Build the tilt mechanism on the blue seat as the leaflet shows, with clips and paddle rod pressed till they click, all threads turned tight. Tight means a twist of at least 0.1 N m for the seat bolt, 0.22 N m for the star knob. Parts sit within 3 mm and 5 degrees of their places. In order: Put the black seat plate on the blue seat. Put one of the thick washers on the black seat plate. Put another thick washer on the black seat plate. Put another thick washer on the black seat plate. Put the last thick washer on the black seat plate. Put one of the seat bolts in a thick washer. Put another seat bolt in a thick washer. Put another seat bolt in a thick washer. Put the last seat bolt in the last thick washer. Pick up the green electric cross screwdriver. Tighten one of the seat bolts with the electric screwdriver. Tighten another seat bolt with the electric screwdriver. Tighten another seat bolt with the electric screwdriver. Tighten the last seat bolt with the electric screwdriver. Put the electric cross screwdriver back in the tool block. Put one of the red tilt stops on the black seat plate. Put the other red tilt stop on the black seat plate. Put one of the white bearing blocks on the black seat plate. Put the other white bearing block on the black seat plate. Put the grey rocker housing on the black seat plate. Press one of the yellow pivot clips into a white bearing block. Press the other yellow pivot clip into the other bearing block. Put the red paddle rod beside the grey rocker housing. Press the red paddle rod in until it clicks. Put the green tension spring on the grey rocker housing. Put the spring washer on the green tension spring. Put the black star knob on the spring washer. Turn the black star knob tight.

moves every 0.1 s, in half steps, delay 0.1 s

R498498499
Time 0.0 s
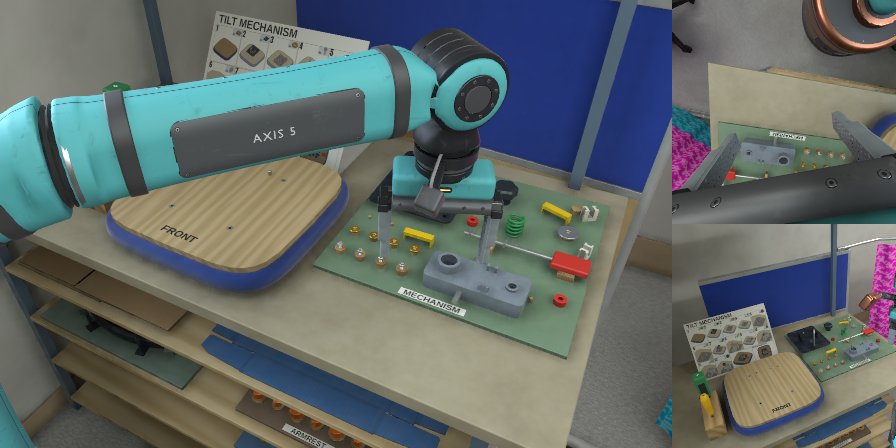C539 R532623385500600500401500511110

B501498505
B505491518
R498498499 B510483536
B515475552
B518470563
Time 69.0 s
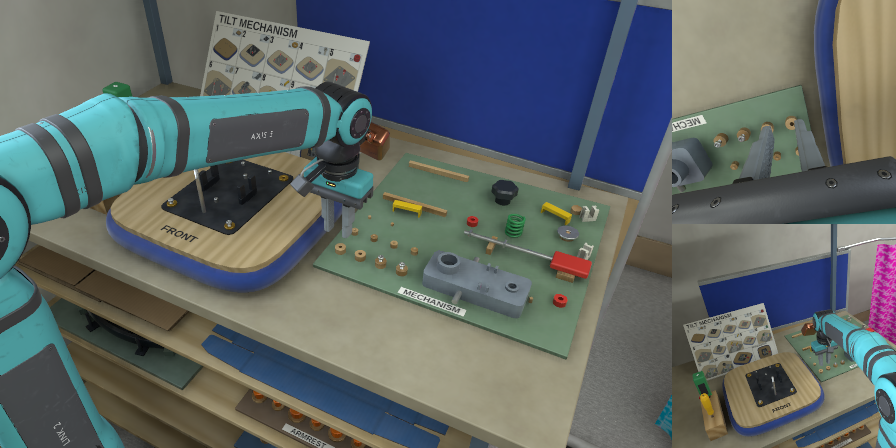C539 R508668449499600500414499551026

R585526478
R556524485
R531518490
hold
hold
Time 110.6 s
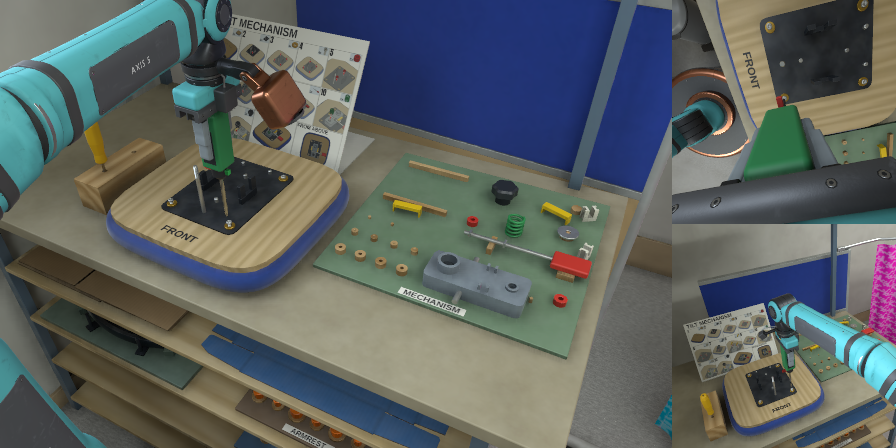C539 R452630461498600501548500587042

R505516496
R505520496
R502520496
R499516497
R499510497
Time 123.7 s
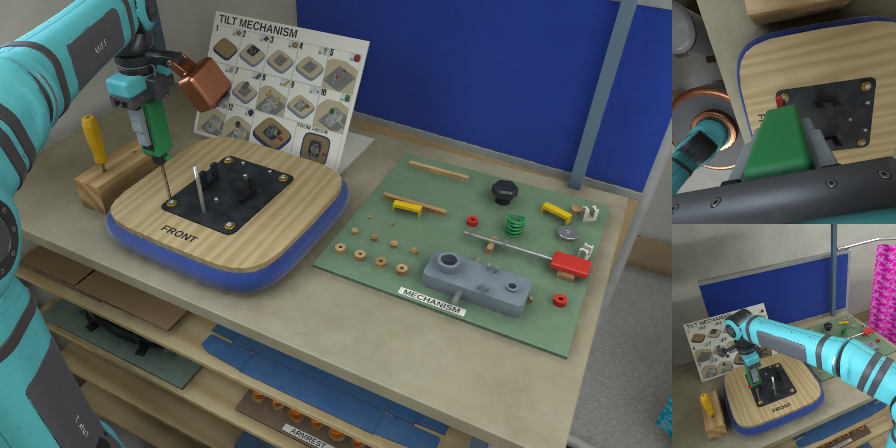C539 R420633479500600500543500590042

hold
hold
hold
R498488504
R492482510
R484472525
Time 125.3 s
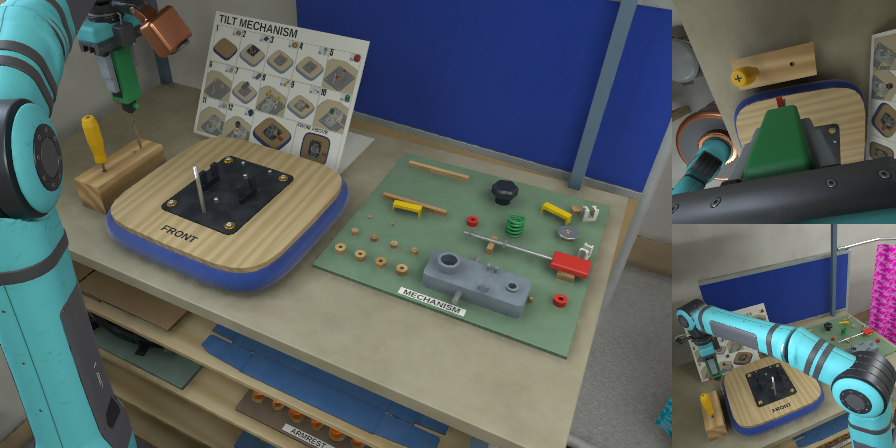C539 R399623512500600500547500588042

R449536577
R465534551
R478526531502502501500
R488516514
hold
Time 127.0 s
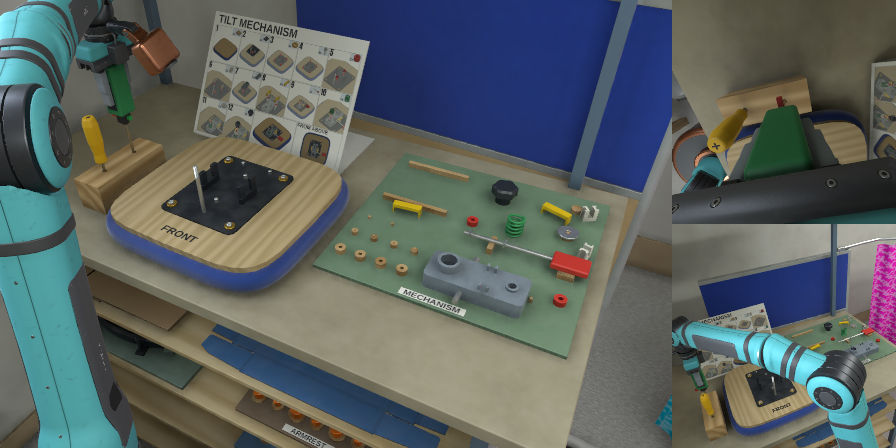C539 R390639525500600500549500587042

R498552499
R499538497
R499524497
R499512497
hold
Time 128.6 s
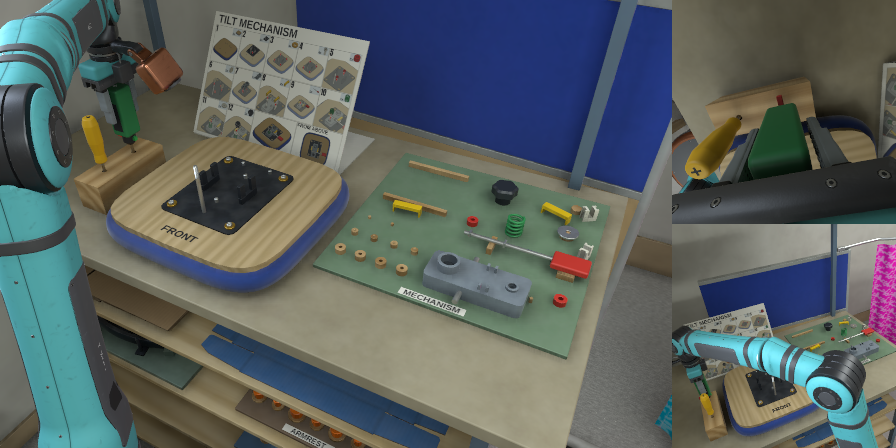C539 R390644525500600500549500587054

R506376497500498500500
R523382492500494500500
R542404486500490500500
R573442476500482500500
R600478468500476500480
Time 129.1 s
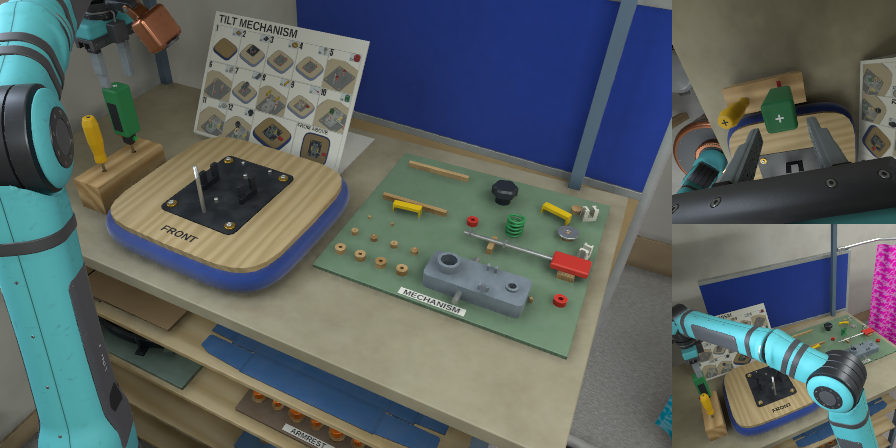C539 R395625523500600500545500589054

R623508463500470500500
R634526460500466500500
R642536457500464500500
R643540456500464500500
R645540457501464498500
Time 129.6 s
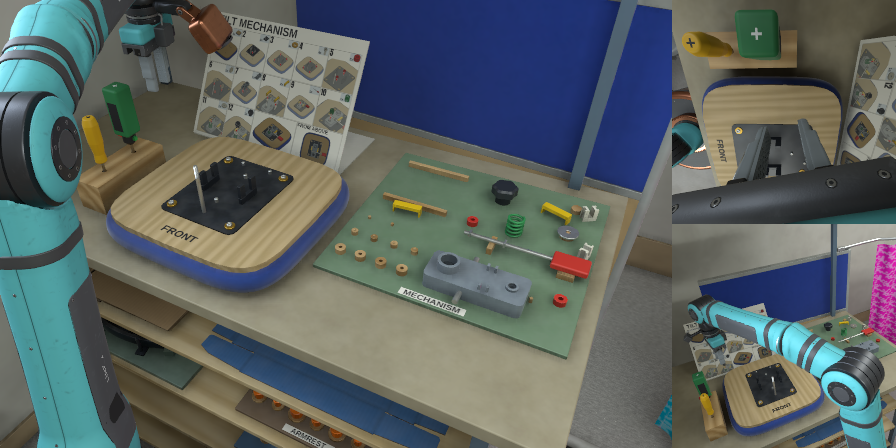C539 R417628517500600499527501596034

R645540457501466498500
R645540457501466498500
R643540456501466498500
R643540456501464498500
R643540456501464498500
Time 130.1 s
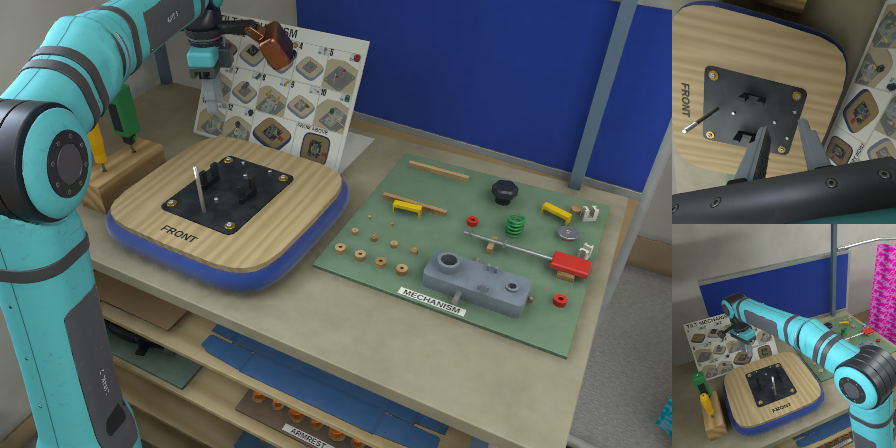C539 R448637509500600500501500600034

R645540457501464498500
R645540457501464498500
R645540457501464498500
R645540457499464497500
R645540457499464497500
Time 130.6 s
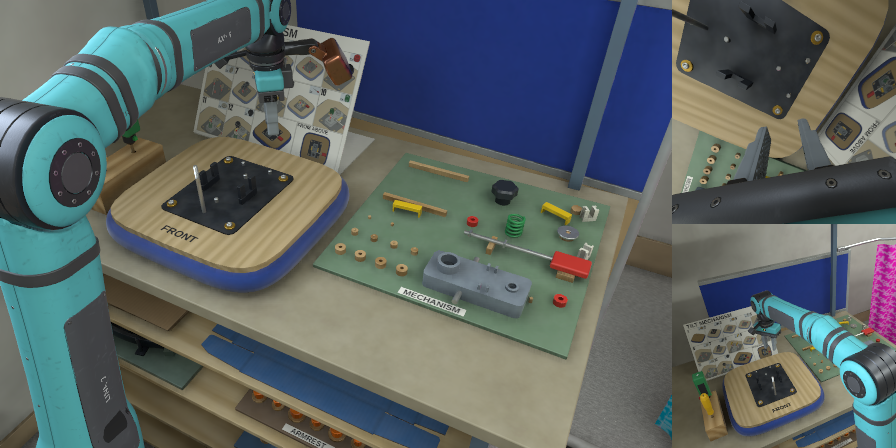C539 R476645501499600500477500597034

R645540457499464497500
R643540456501464498500
R643540456501466498500
R643540456500466500500
R645540457500466500500
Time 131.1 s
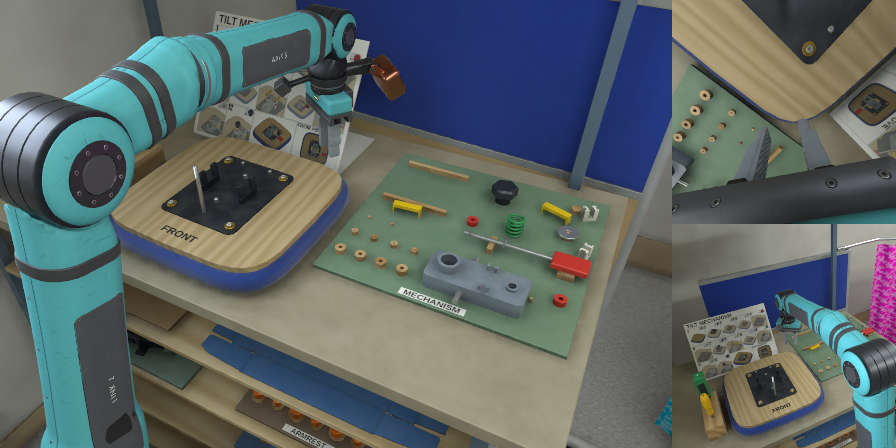C539 R504654494500600500454500589034

R645540457501464498500
R643540456501464498500
R643540456501464498500
R643540456499464497500
R645540457499464497500
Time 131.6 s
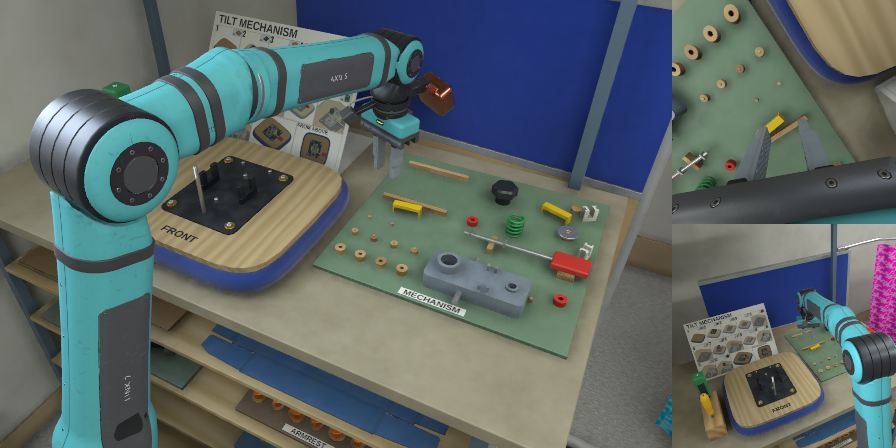C539 R532662486499600500434499575034

R643538456499464497500
R642540457500464500500
R638542457500466500500
R624542461500470500500
R602542467501476498500
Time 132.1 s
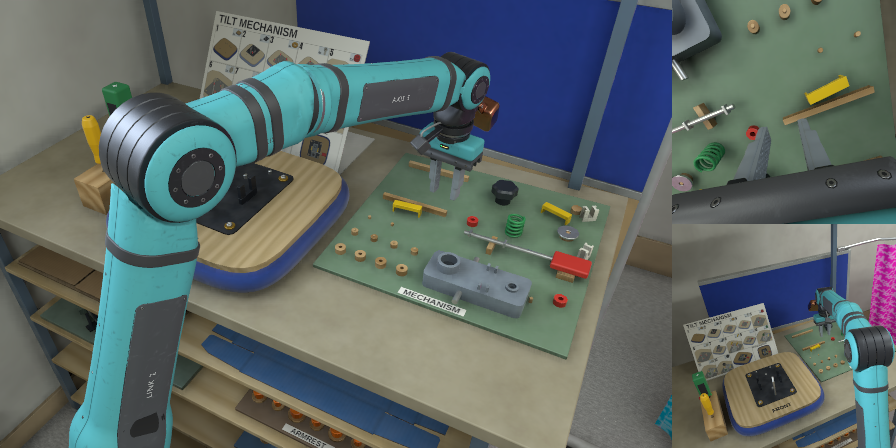C539 R560670478499600500419500558034

R573534476501482498500
R545528484501488498500
R524516490
hold
hold
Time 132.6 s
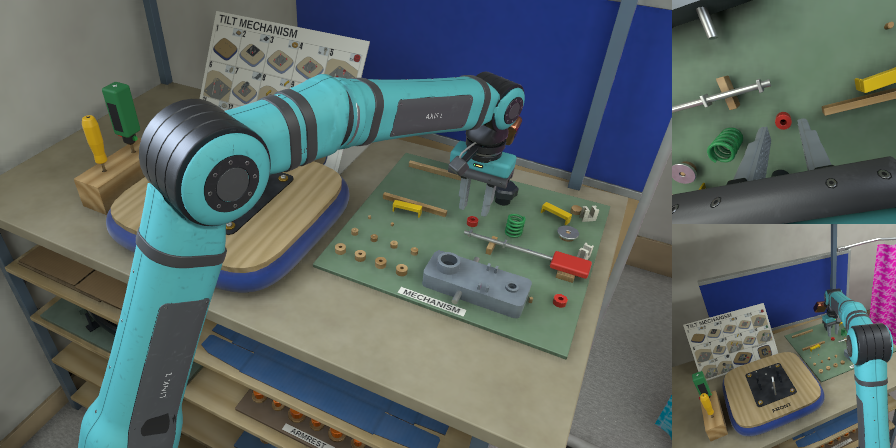C539 R570676476500600500414500551034

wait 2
R498506499
R498516499
R498528499
R498536499
R499532497
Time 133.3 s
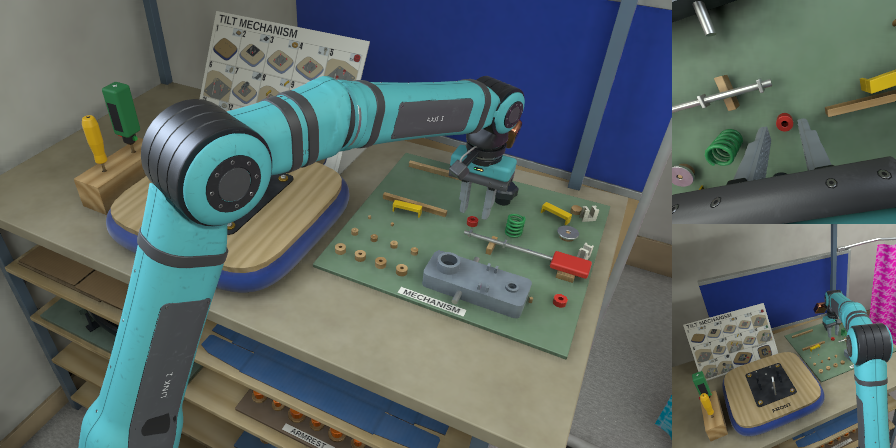C539 R570679476500600500414500551034

R499524497
R499512497
hold
hold
R498498499500500500484
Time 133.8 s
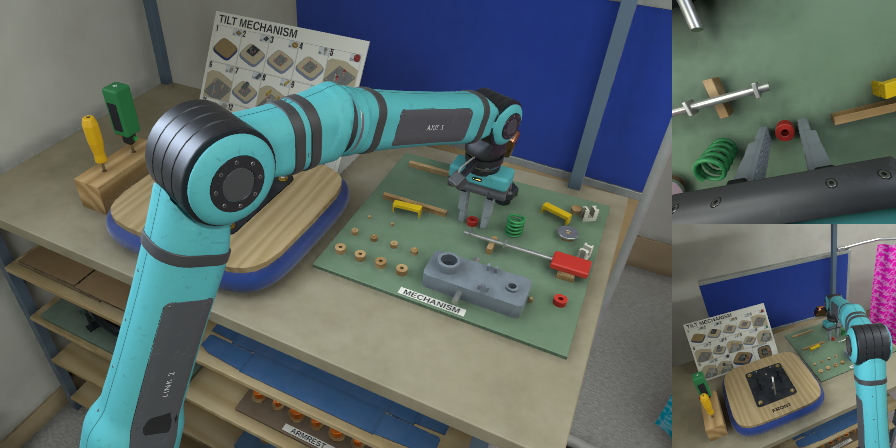C539 R570683476500600500414500551034

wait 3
R499498497500500500497
hold
hold
R495490497
R489480499
R469464499
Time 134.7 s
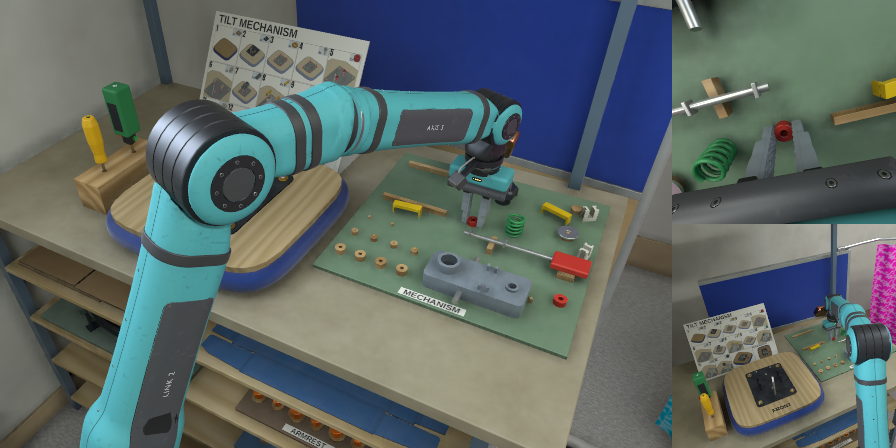C539 R570683476500600500414500551020

R447454501
R415446501
R389446503
R367450504
R356454505
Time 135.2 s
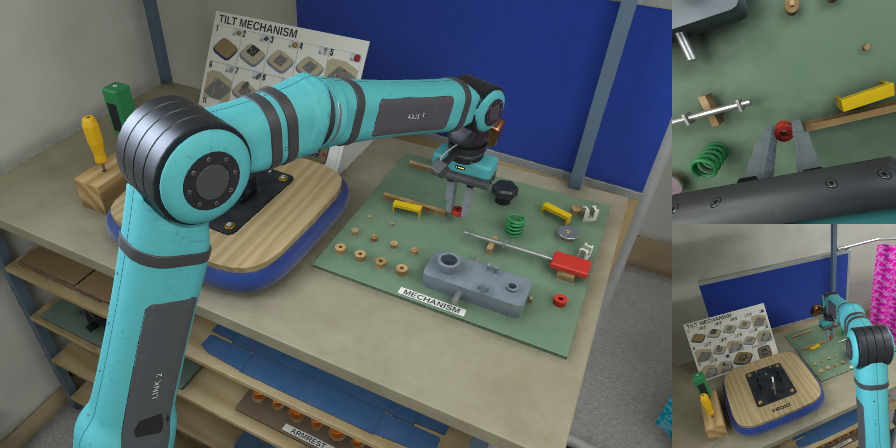C539 R557675476500600500414500551020

R348460505
R347462505
R346464506
R347464505
R347464505
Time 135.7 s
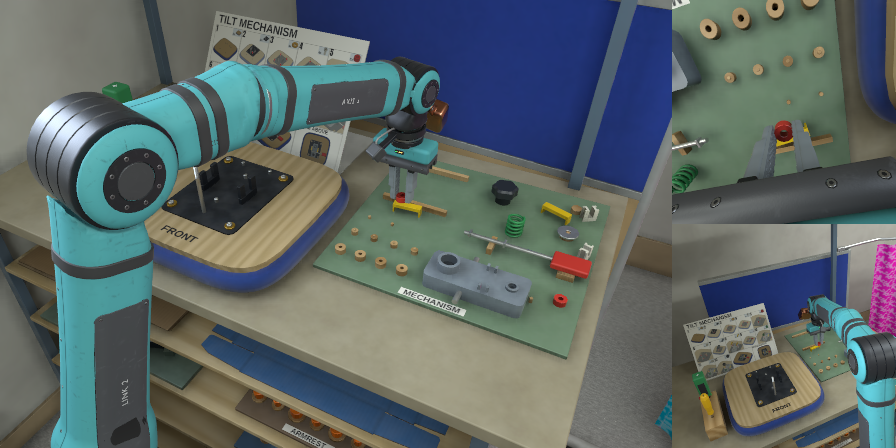C539 R528667477501600500414501551020

R347464505
R347466505
R346466506
R346464506
R346464506
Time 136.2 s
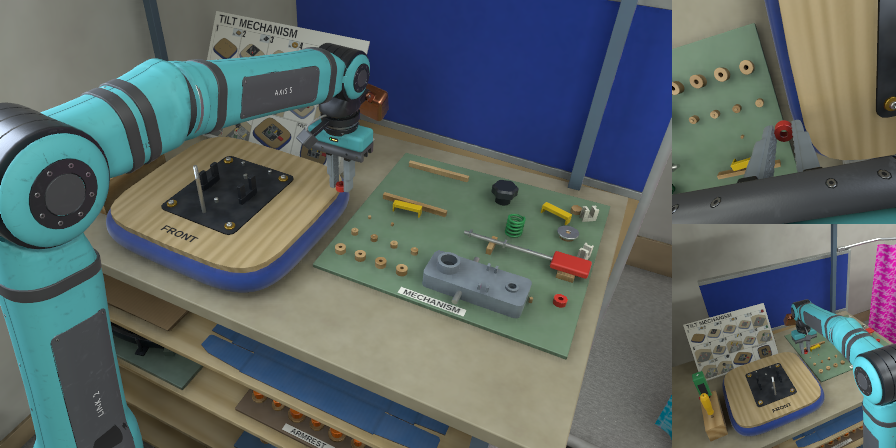C539 R499661479501600500414501551020

R347466505
R347470505
R346478506
R346486506
R351502505
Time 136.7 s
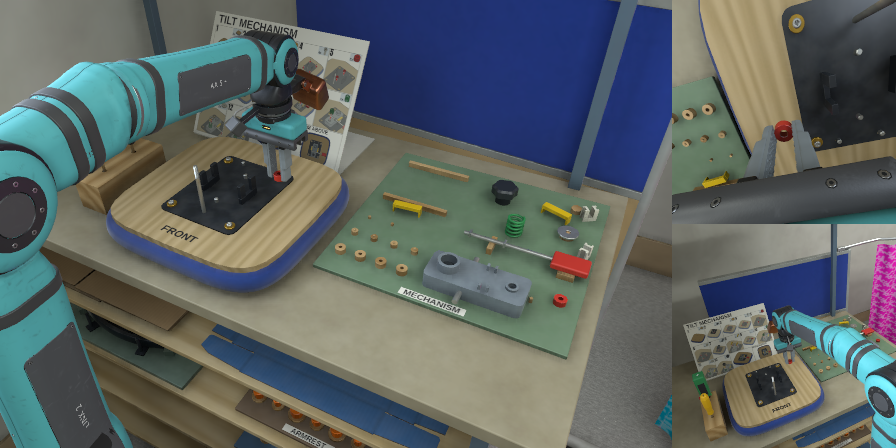C539 R469656480501600500414501551020

R360518505
R383534504
R409546503
R442546502
R466540500
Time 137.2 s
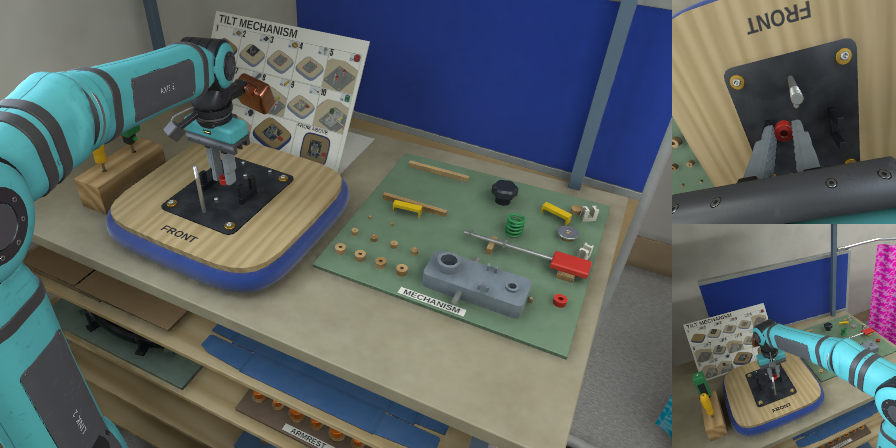C539 R447660481501600500414501551020

R485524498
R494512499
hold
hold
hold
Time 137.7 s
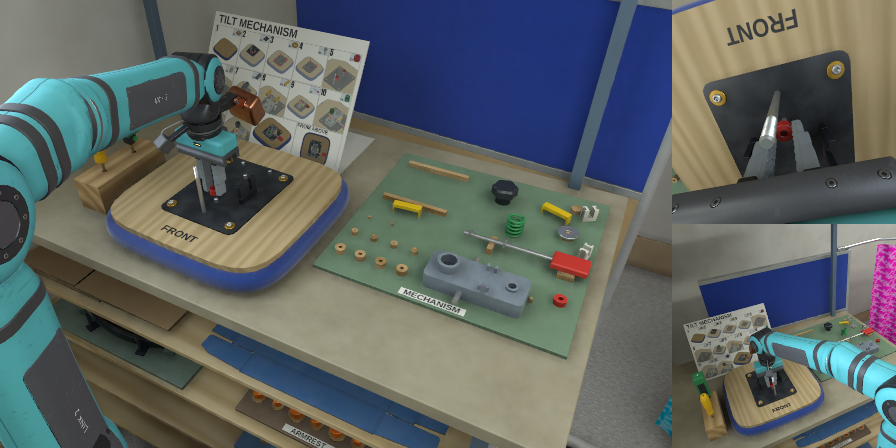C539 R443665481500600500414500551020

hold
R499500497
R499504497
R499512497
R498516499
R498520499
R498520499
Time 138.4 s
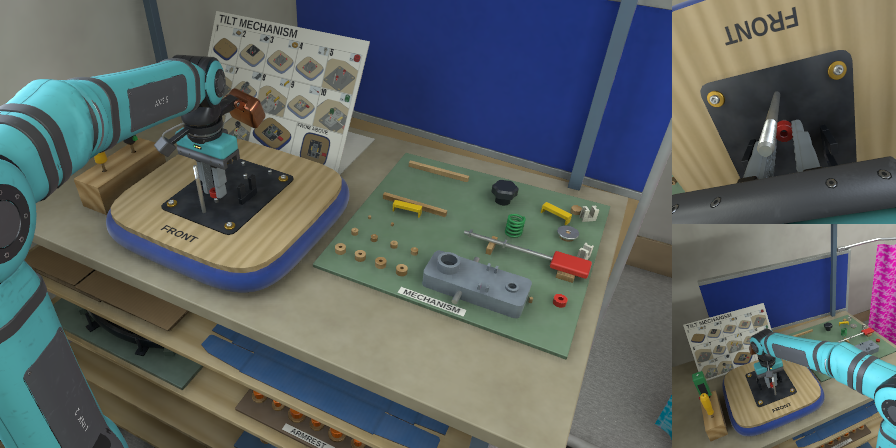C539 R443668481500600500414500551020

R499518497
R499514497
R499510497
hold
hold
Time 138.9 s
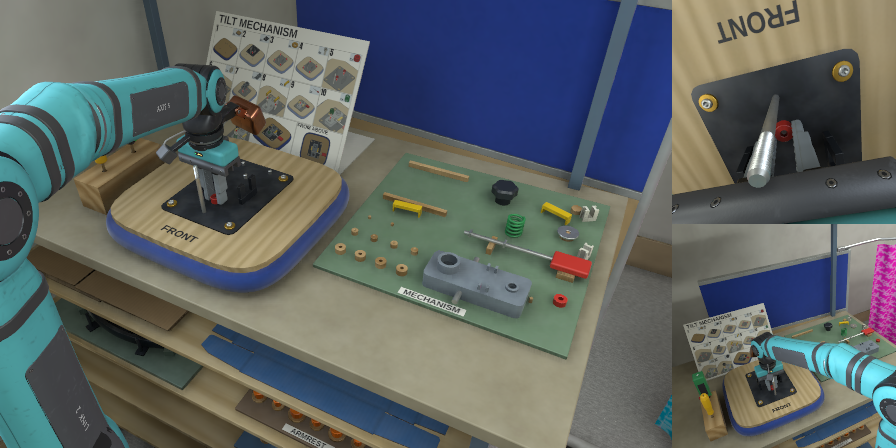C539 R443671481500600500414500551020

hold
R501500498500500500508
hold
hold
hold
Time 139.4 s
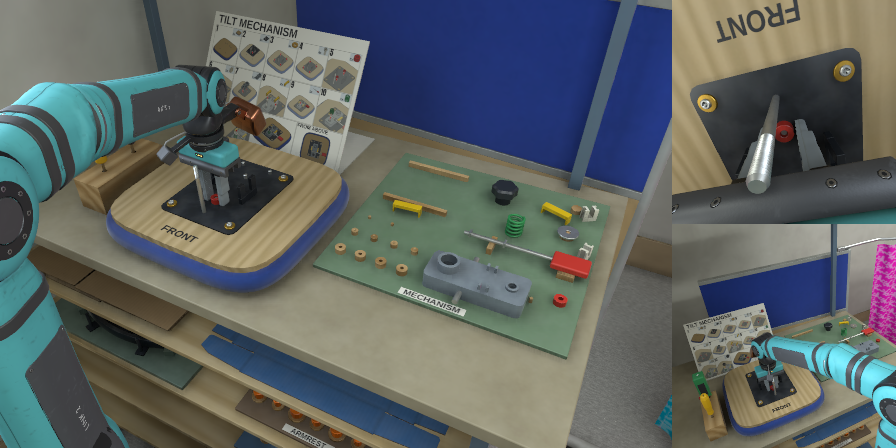C539 R443671481500600500414500551028

R498492499
R498484499
R499466497
R503444495
R515428490
R535420483
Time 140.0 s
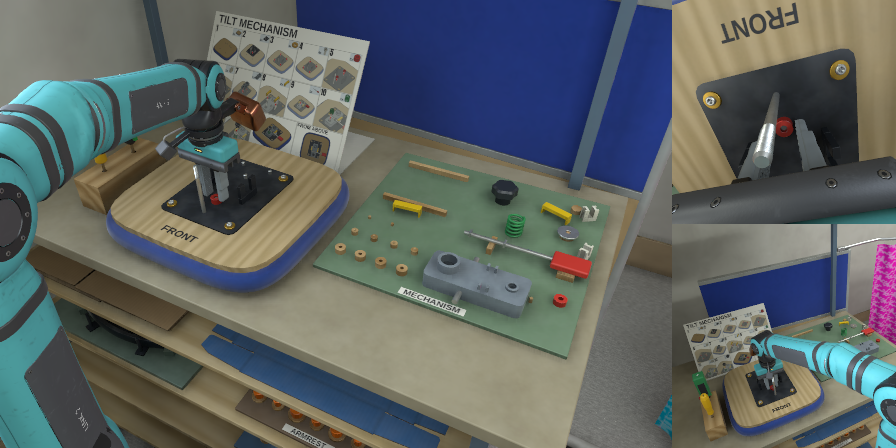C539 R443666481500600500414500551028

R563430473
R590452461
R614474451500500500506
R628490445
R637500443
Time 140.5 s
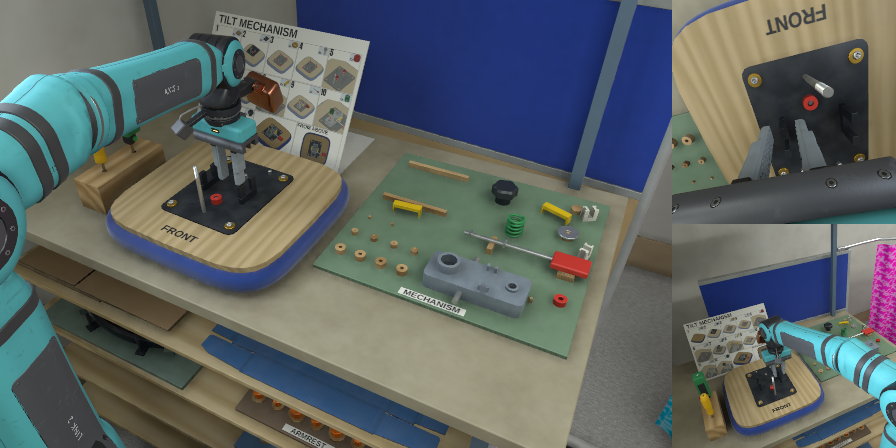C539 R458656475500600500414499551034

R640506440
R640510440
R641512439
R641514439
R641514439
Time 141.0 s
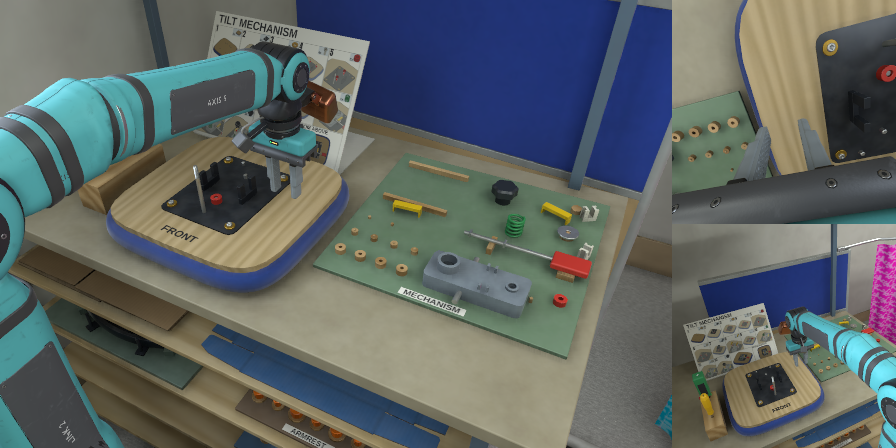C539 R484657464499600501414499551034

R640514440
R640514440
R640514440
R641514439
R641514439
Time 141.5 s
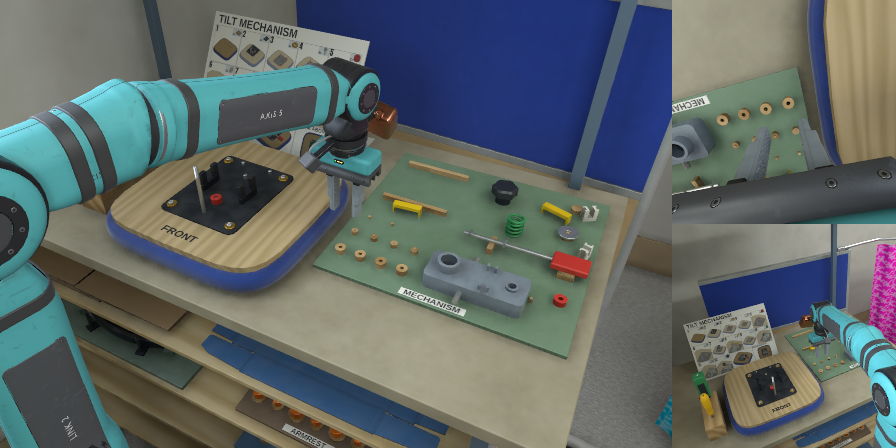C539 R509660455499600501414499551034

R641514439
R641514439
R641514439
R643514440
R642514441
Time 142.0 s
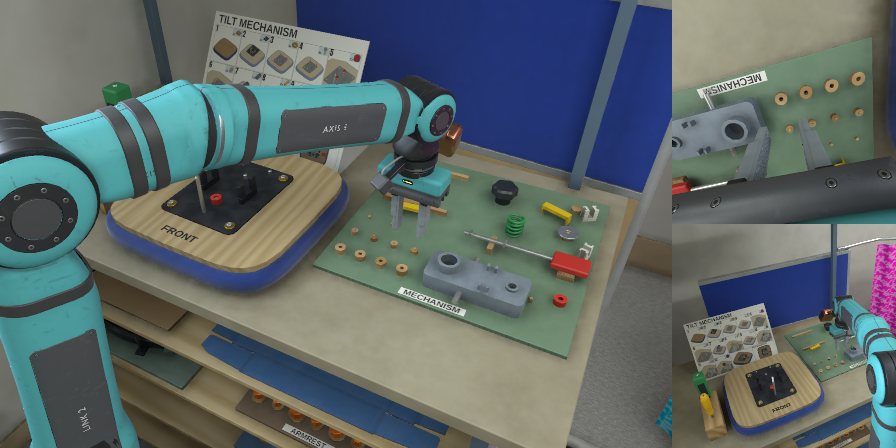C539 R539663443499600501414499551034

R642514441
R640514440
R640516440
R640518440
R639520439
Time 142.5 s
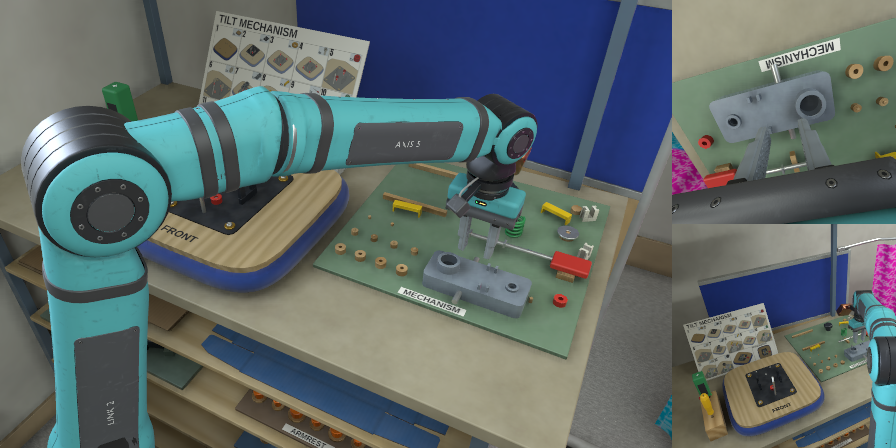C539 R566666432499600501414499551034

R636526440
R626530446
R608536452
R584536464
R555530475
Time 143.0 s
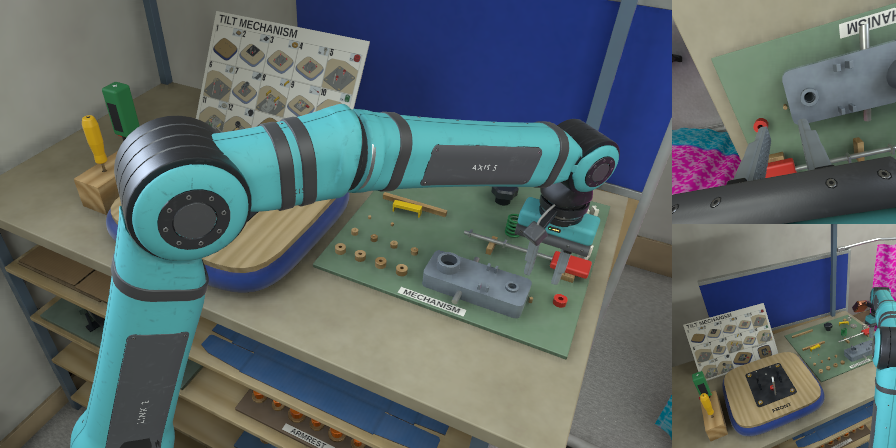C539 R589671423499600500414499551034

R531520485
R514512492
hold
hold
hold
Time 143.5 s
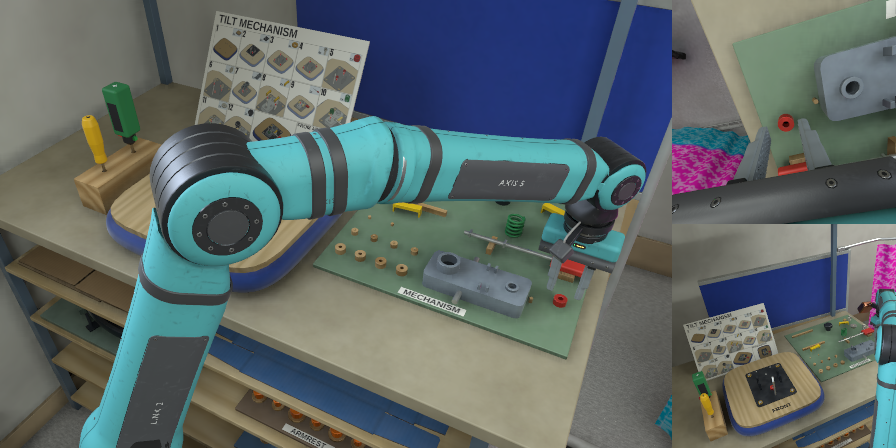C539 R597676420500600500414500551034

hold
R499506502
R498514504
R500528504
R498534504
R499532502
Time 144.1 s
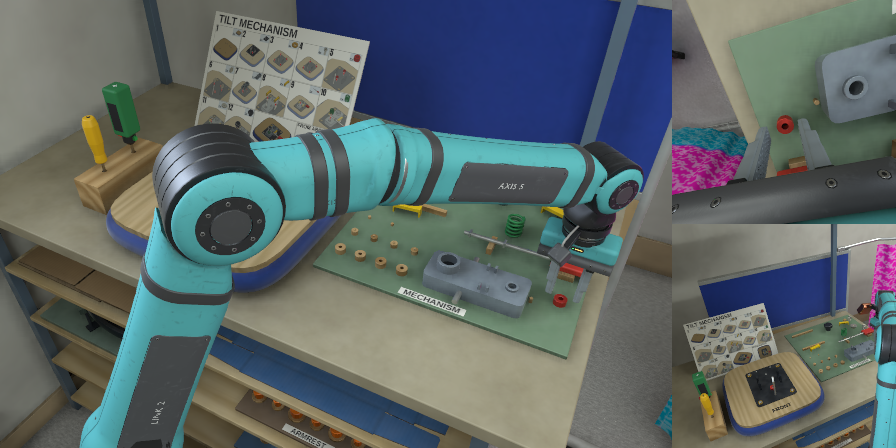C539 R597680421500600500414500551034

R498524499
hold
hold
hold
R498498499500500500484
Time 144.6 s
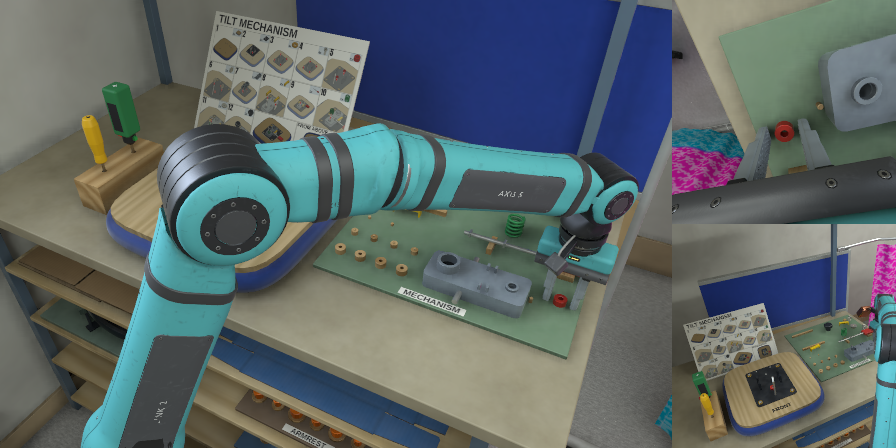C539 R596683421500600500414500551034

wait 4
R499498497500500500496
hold
hold
R499488497500500500507
R497476501
R486456508
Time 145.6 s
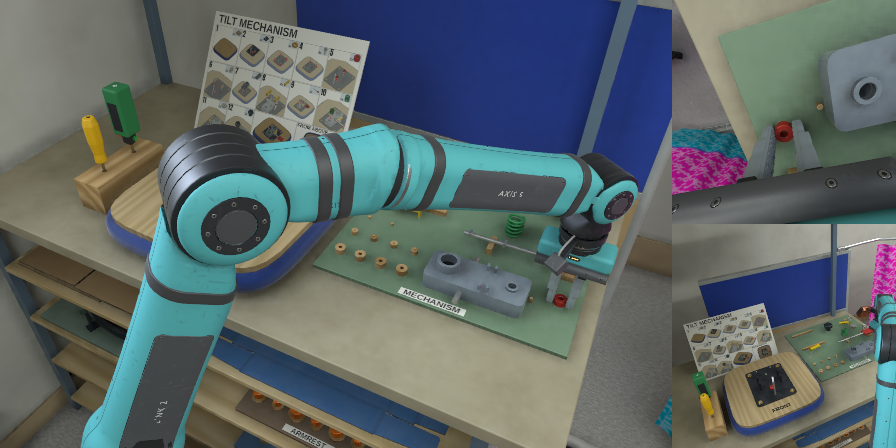C539 R597683421500600500414500551021

R469440519
R447430535
R425426550
R405434564
R389446576
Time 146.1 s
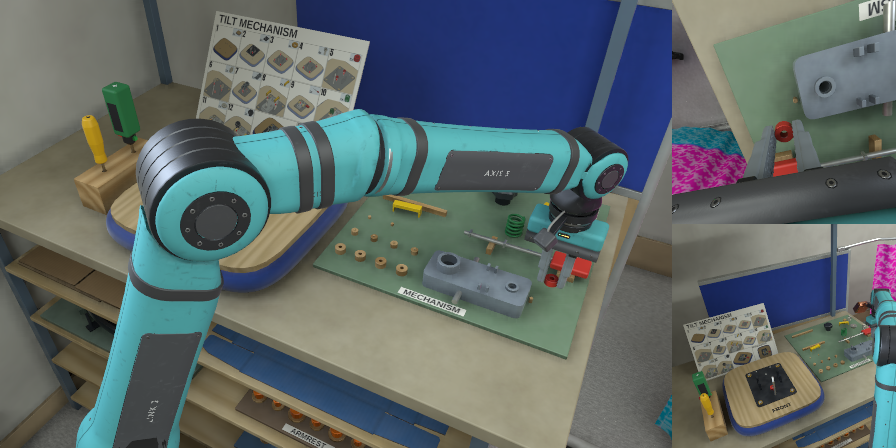C539 R588672427500600500414500551021

R380460580
R375472582
R372480583
R372486583
R370488583
